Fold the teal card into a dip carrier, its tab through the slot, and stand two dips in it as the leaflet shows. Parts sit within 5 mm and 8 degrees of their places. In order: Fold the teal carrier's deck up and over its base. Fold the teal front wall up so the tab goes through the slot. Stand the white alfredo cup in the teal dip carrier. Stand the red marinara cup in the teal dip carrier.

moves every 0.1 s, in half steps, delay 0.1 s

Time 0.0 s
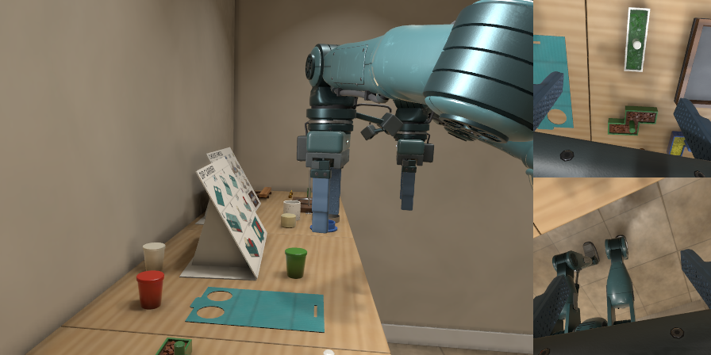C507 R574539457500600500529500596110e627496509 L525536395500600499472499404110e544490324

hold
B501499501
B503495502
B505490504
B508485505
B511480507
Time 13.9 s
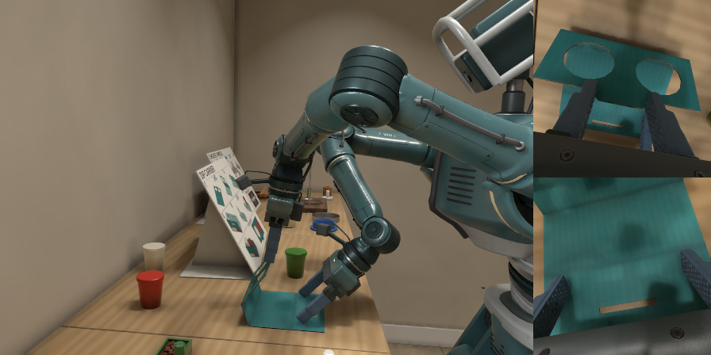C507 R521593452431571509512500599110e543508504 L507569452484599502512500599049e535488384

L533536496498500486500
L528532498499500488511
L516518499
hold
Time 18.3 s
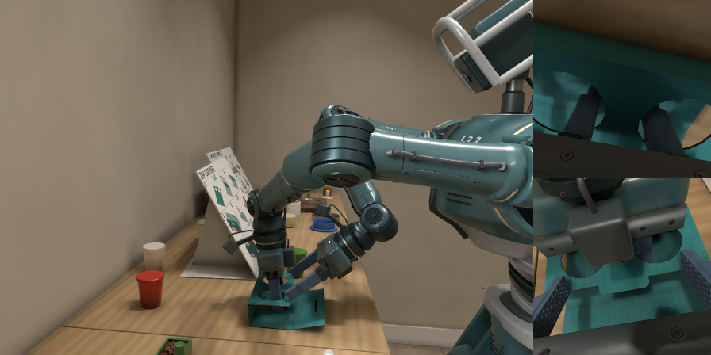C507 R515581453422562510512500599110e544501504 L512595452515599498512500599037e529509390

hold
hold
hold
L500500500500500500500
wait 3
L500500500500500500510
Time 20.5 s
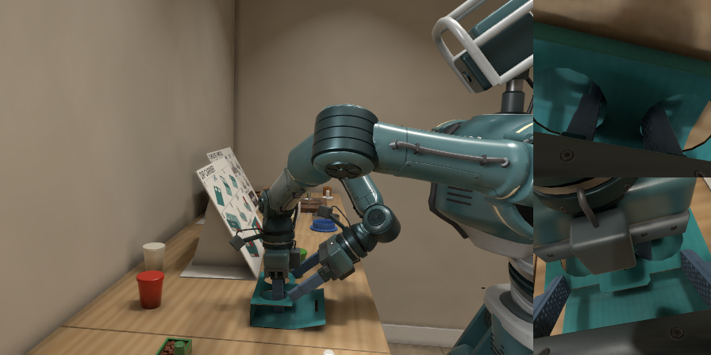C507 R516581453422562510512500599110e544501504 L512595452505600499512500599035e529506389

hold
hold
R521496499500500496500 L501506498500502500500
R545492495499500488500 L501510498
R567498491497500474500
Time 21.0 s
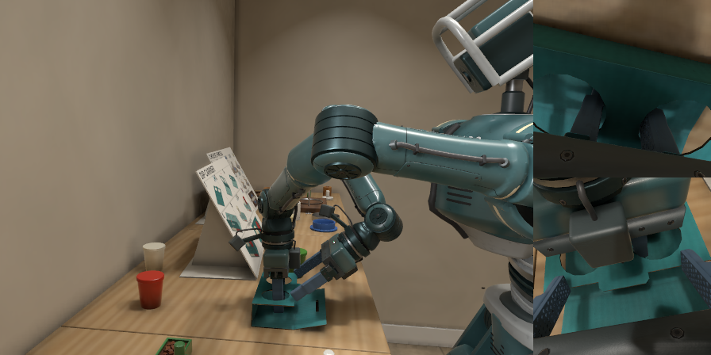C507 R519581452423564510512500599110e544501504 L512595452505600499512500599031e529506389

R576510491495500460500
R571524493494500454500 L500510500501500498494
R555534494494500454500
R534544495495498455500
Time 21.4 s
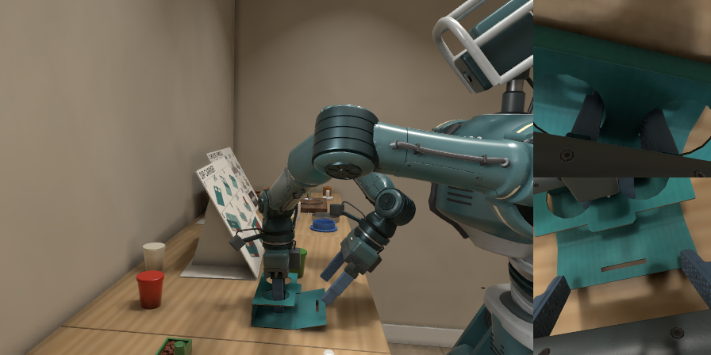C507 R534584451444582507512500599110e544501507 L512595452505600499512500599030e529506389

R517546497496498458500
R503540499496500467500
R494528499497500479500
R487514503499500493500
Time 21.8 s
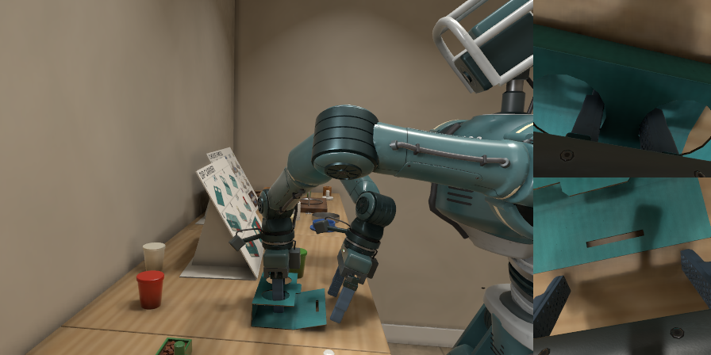C507 R537592450466594505512499599110e544507513 L512595452505600499512500599030e529506389

R485504504500500504500
R486498502501500521500
R487494500503500535500
R484490501506500543500 L503510499
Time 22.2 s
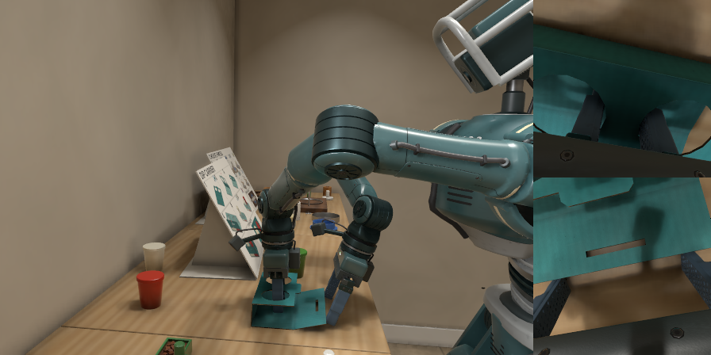C507 R535593451461592505512500599110e544508513 L512595452505600499512500599030e529506389

R480488504506500543500
R476480504505500540500
R471476504504500533500
R467476504502500519500
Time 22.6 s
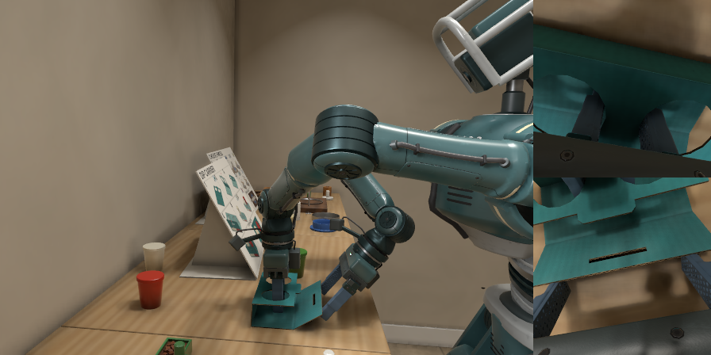C507 R531590451435576508512500599110e543507505 L511595452505600499512500599030e529506389

R464478505501500507500
R467484504
R472490502
R479496503
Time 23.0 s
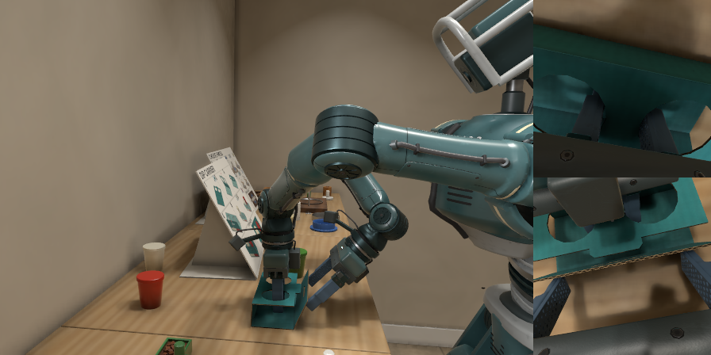C507 R524586452431572508512500599110e544504505 L511595452505600499512500599030e529506389

R481500502
R484500501
R486500502
hold
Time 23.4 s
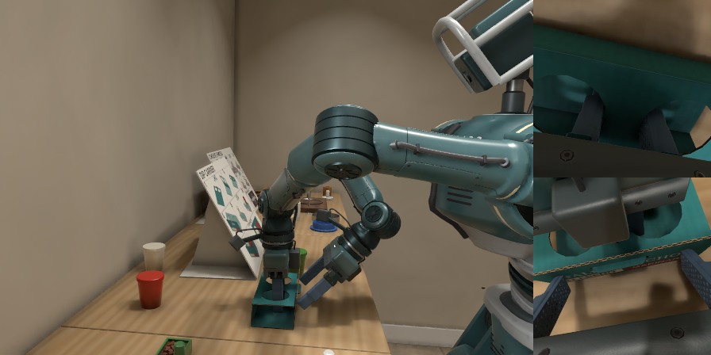C507 R521585452431572508512500599110e544503507 L511595452505600499512500599030e529506389

hold
hold
R503500499 L503504499
R509500500 L503498499499500497510
R510502498
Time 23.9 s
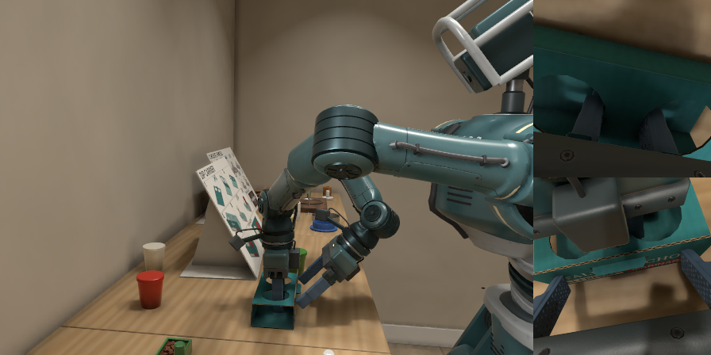C507 R521585452431572509512500599110e544503507 L512595452505600499512500599029e529506389

hold
hold
R502498501 L500496500
R515488505 L500478500
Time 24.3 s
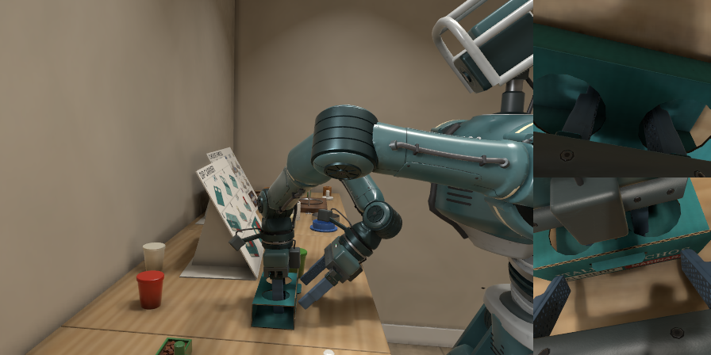C507 R522585452431572508512500599110e544503506 L512595451506600499512500599040e529506389

R529476514499500497500 L497456501
R532462538498500490500 L497438501
R525450566499500484500 L496432498
R519444583498500481500 L502434492
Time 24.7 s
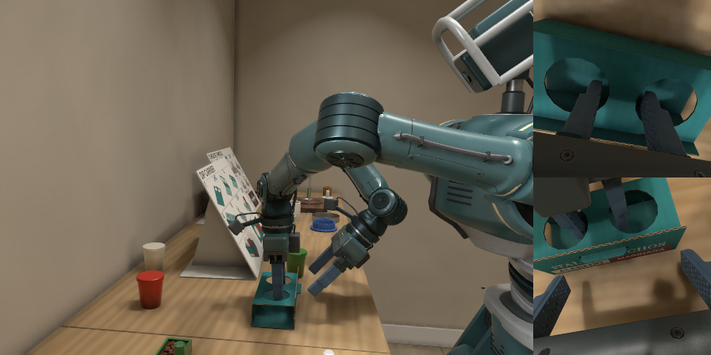C507 R527579458435575508512500599110e545499511 L511585451506600499512500599040e530502387

R517446587498500481500 L509438478
R521448588498500481500 L525444450501500503500
R524450590499500479500 L537452425
R531452591499502479500 L544454410501500503500
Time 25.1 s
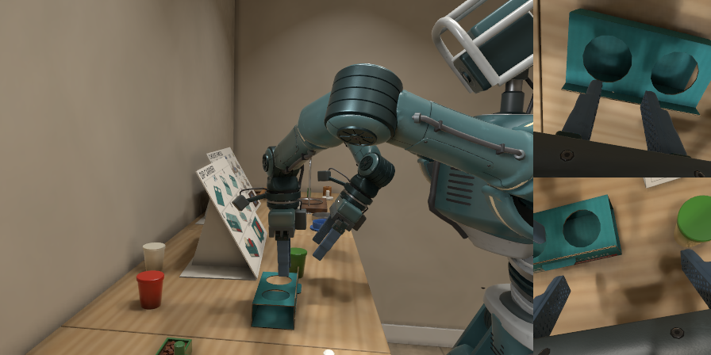C507 R531568476445584506511500599110e556489536 L515573444505600499512500599040e533494380

R534458593499502479500e599482607 L547454405499500502500e546462402
R541464592499500479500 L547454405499500502500
R546468592499500479500 L549454406499500502500
R549470594499502479500 L549452406
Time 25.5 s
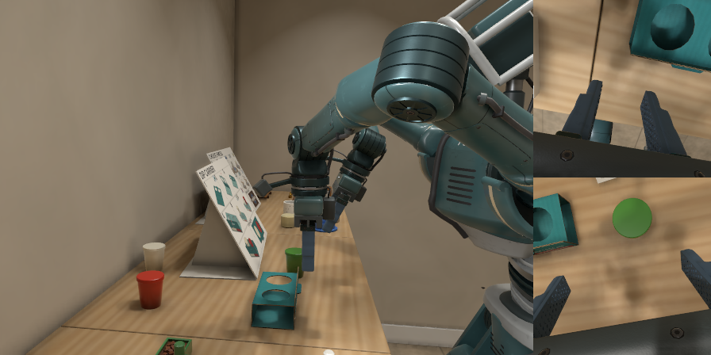C507 R538560493457590505511500599110e576485559 L523564427503600500512500599040e542486359

R552474593499502479500 L548450408499500502536
R555478592499502479500 L548446412
R558478594501500480466 L548446421499500502500
R562478591501500480500 L540456437
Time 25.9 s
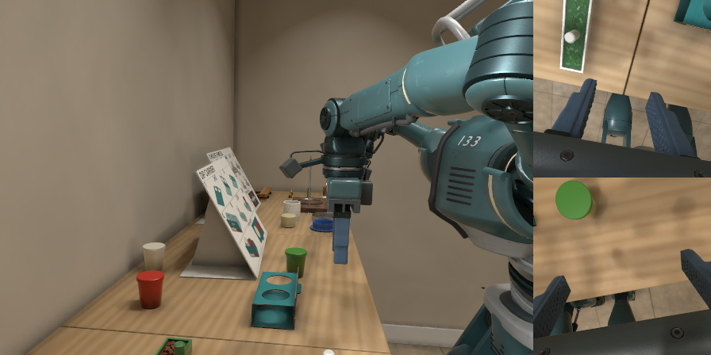C507 R551554514472596503512501599110e601496576 L535552406500600500512500599055e558486338

R564480587499502479500 L528468456e547508463
R566480588500502478500 L514484476
R569480586500502478500
R572482580501502480500
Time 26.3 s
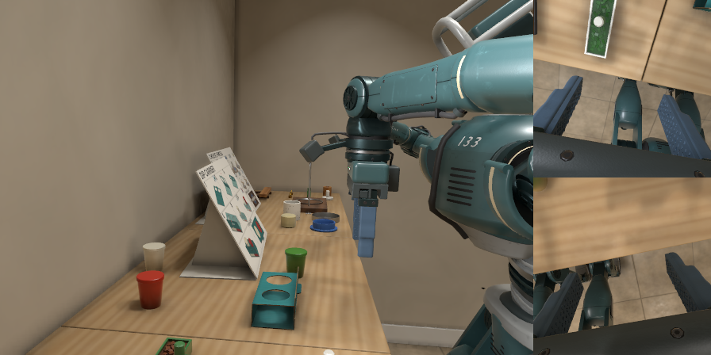C507 R565549532486599500511501599078e623514581 L540546399500600500512500599076e568488329

R569484572501500480500 L498500499500500500500
R554488553501500485500e541524489
R537492538502502487500e539492493
R522496522e529480495
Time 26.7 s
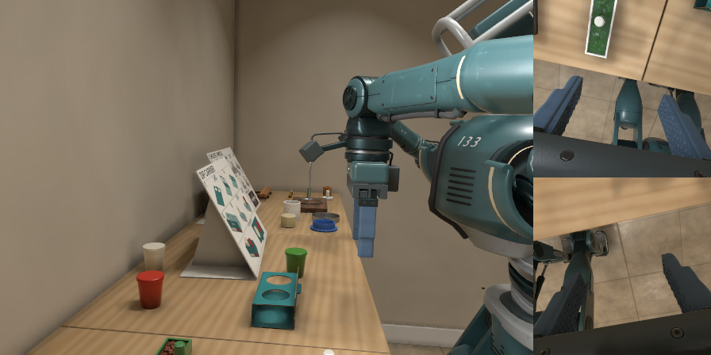C507 R578546545497600499511501599076e635526580 L540546398500600500512500599076e568489329

R510498512
R502500505501500498500
hold
R500500500
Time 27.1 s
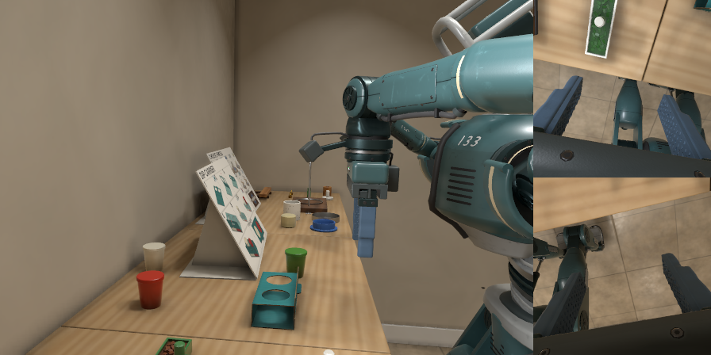C507 R580546547500600500512500599076e639524579 L540546398500600500512500599076e568488329

R500496500 L500496500
R500486500e500484500 L500486500e500488500
R500472500e502468501 L500470500e500470500
R500456500e500458500 L500456500e500458500
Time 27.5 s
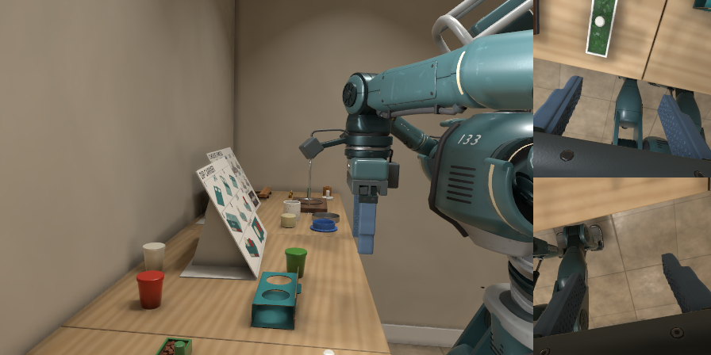C507 R580544547500600500512500599076e639523579 L540544398500600500512500599076e568488329

R500446500e495454502 L500448500e500454500
R500446500e495452502 L500446500e500454500
R500452500e500454500 L500450500e500454500
R500456500e502454501 L502456501e500454500
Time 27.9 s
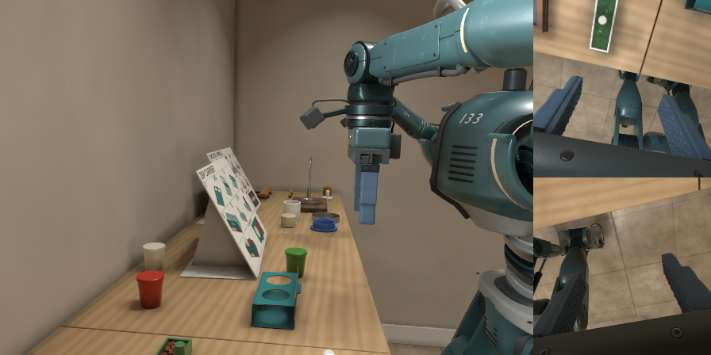C507 R580533547500600500512500599076e638513579 L540533398500600500512500599076e568478329

R500458500e500456500 L502458501e500456500
R500458500e500456500 L500458500e500456500
R500460500e503458499 L500460500e500456500
R500472500e507462499 L500472500e498462499
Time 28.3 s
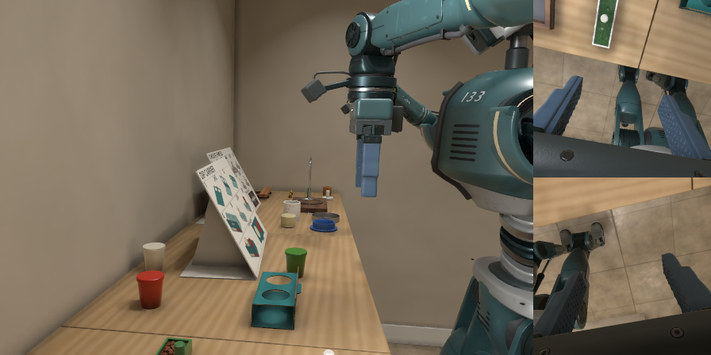C507 R580524547500600500512500599076e638504579 L540524398500600500512500599076e568469329

hold
hold
hold
hold
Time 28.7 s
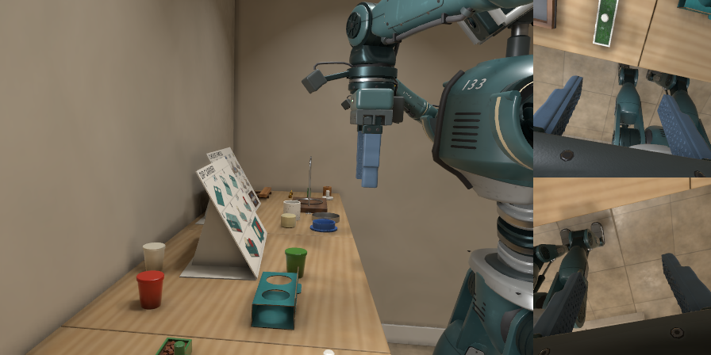C507 R580521547500600500512500599076e639499579 L540521398500600500512500599076e568464329

hold
R500498500
B500497500
B500493500
B500487501
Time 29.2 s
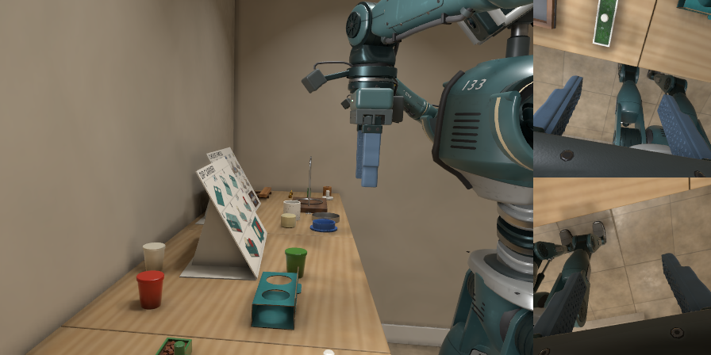C507 R580521547500600500512500599076e639499579 L540521399500600500512500599076e568464329

B499482501
B499478501
B499474501
B500470501
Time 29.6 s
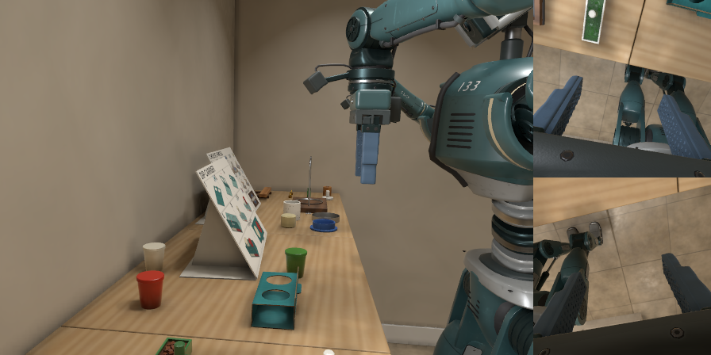C507 R581521554500600500511500599076e640499586 L541521405500600500512500599076e570464336

B499466501
B499465502
B499463502
B499462502
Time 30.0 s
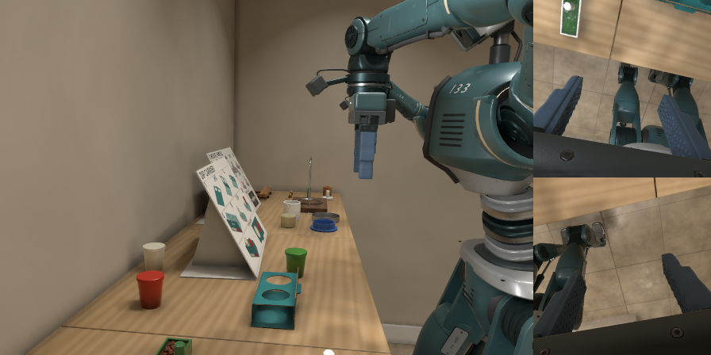C507 R583521569500600500511500599076e641499600 L544521420500600500511500599076e572464349

B499462501
B499463501
B499464502
B499466502
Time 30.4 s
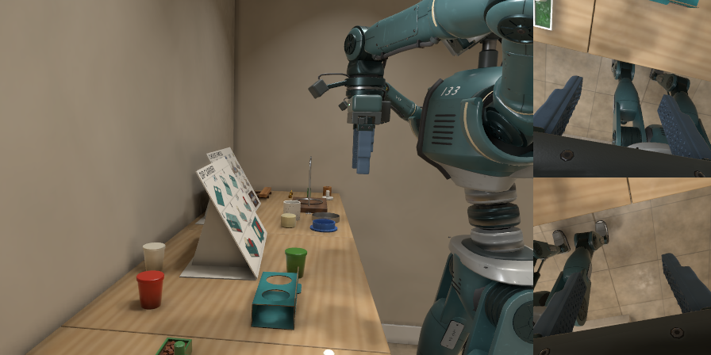C507 R585521585500600500511500599076e643499616 L546521436500600500511500599076e575464365

B500469501
B500473501
L498500499 B499477501
B499481501
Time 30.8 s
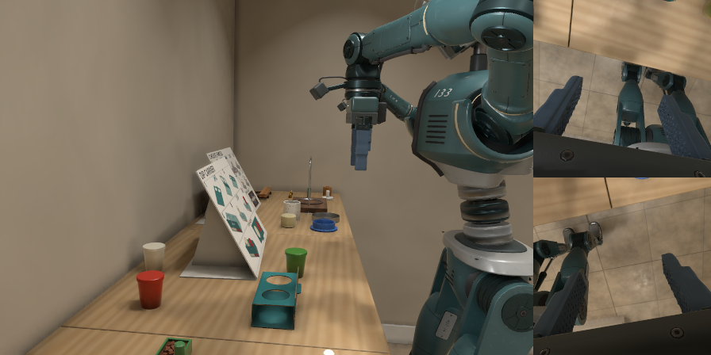C507 R586521598500600500510500599076e644499629 L548521448500600500510500599076e577464378

B500486501
B500492501
B501497500
B509500500
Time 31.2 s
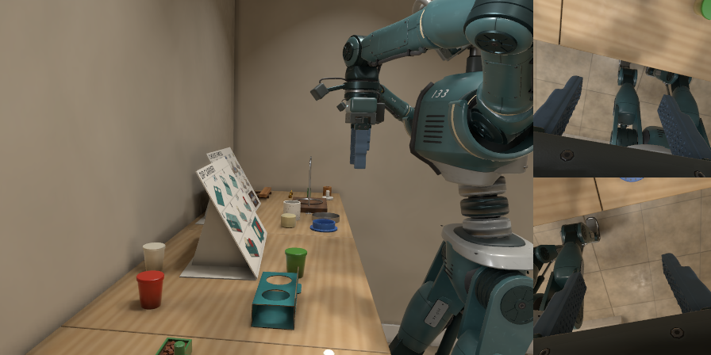C507 R586521603500600500510500600076e645499635 L548521453500600500510500599076e578464384

B523500500
B539500500
B550500500
B555500500
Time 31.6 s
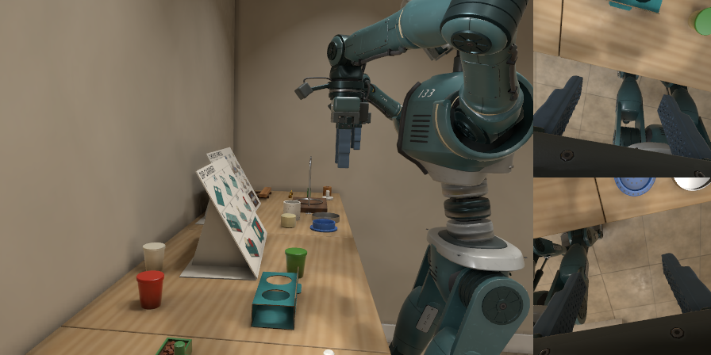C507 R576521604500600500510500600076e636499636 L538521454500600500510500599076e570464385

B551500500
B541499500
B525499500
hold
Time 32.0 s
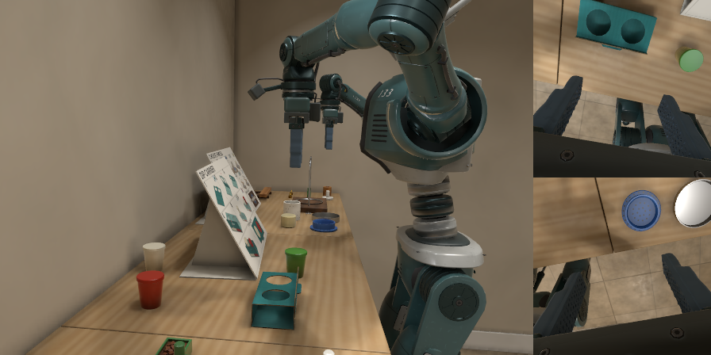C507 R555521606500600500510500600076e615499638 L517521456500600500510500599076e549464387

hold
hold
hold
hold
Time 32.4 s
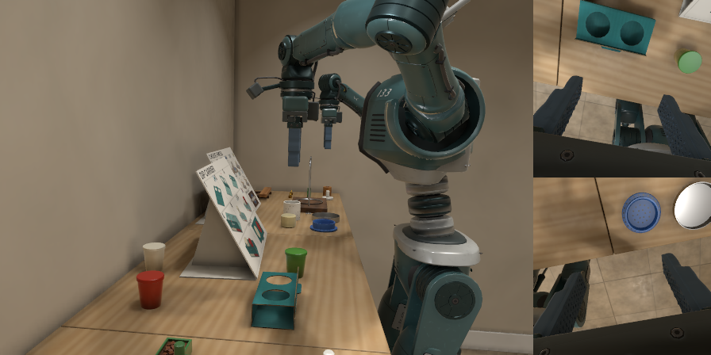C507 R555521606500600500510500600076e613499639 L517521456500600500510500599076e546464388

hold
hold
hold
hold
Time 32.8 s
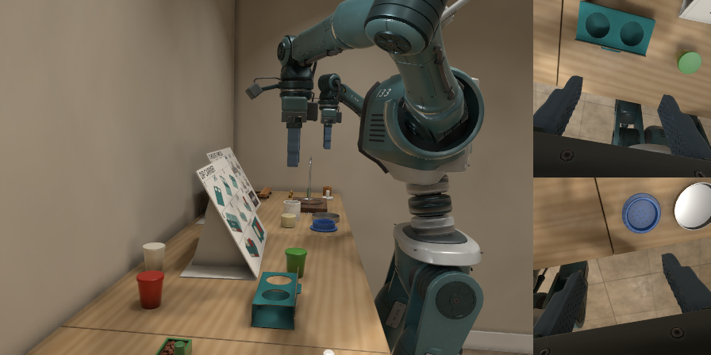C507 R555521606500600500510500600076e613499639 L517521457500600500510500599076e547464388

L481510502503504504500
L460522505504510509500
L438538507509518513500
L420546512511522519500
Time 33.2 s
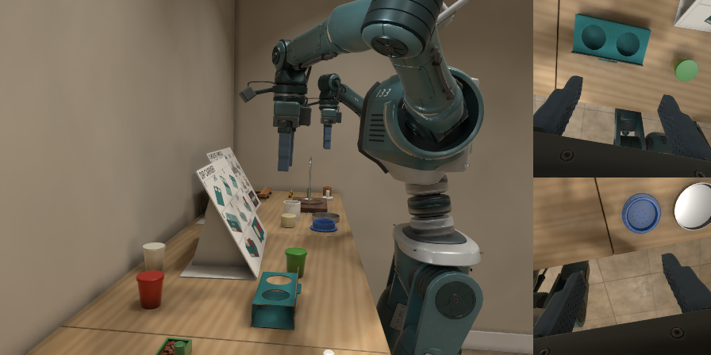C507 R555521606500600500510500600076e613499639 L511524457496600502515498599076e545465388

L410552515512524521500
L406554523513526522500e472520511
L406554527515528523500e471518514
L408550532514528525500
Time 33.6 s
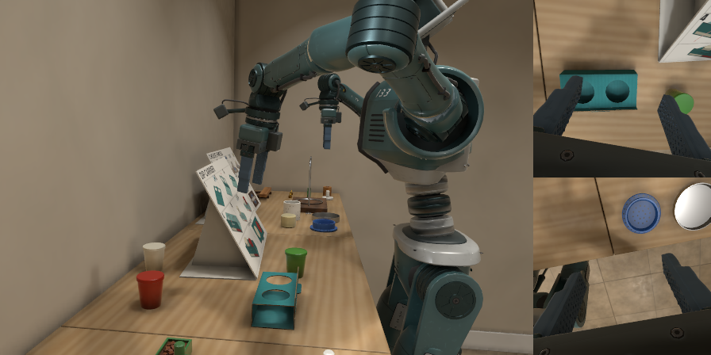C507 R555521606500600500510500600076e613499639 L493535461483598514533493594076e540470389

L409552540514528525500
L411552545514526525500
L415548549513526522500
L418548553513526522500
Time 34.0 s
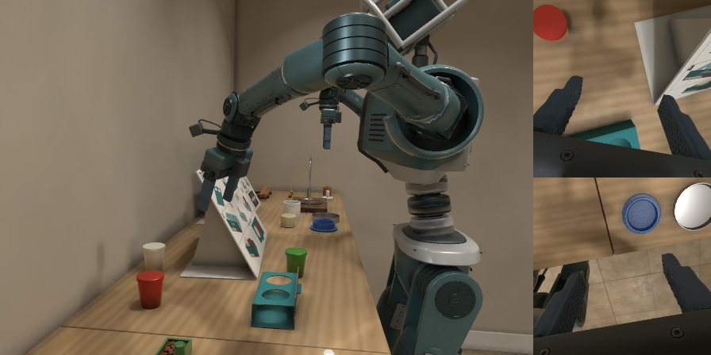C507 R555521606500600500510500600076e613499639 L474546469472592527552491585076e532475394

L418548557514526525500e455532542
L418548557514526525500
L420546558515526523500
L420546558515526523500
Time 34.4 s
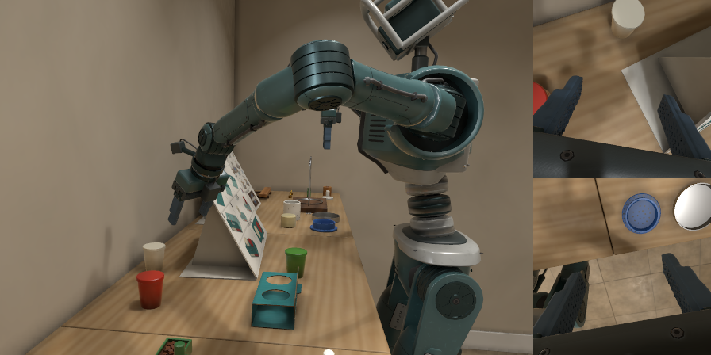C507 R555521606500600500510500600076e613499639 L457557481464583542569493572076e522482402

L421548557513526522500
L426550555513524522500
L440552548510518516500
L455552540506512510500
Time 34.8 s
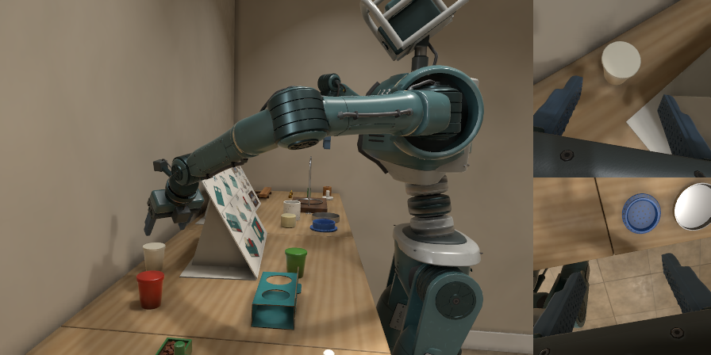C507 R555521606500600500510500600076e613499639 L441567492462573556582498558076e515498413

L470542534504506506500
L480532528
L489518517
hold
